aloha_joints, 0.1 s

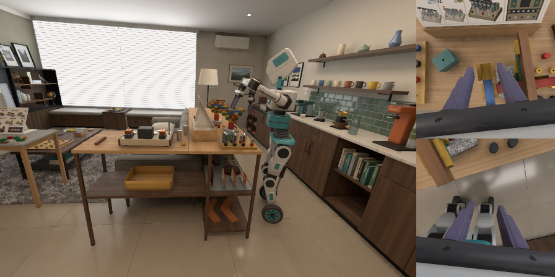R joints 103 41 -85 129 -73 94 97, 310 -129 188, -1 0 -100, -12 -99 0, 46. L joints 115 21 -92 101 -89 98 102, 484 85 269, 37 17 -91, 41 -91 0, 46. Torso joints 406. Base. Camera 368 1852 517, 18 -93 -31, -98 -20 5
[2.011, 0.368, -1.613, 1.764, -1.553, 1.703, 1.787, 0.36, 1.802, 0.711, -1.479, 2.259, -1.275, 1.644, 1.691, 0.36, 0.406, 0.000, 0.000, 0.000]

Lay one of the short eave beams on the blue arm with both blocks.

[2.051, 0.386, -1.572, 1.702, -1.492, 1.753, 1.712, 0.36, 1.803, 0.709, -1.479, 2.258, -1.275, 1.644, 1.692, 0.36, 0.406, 0.000, 0.000, 0.000]
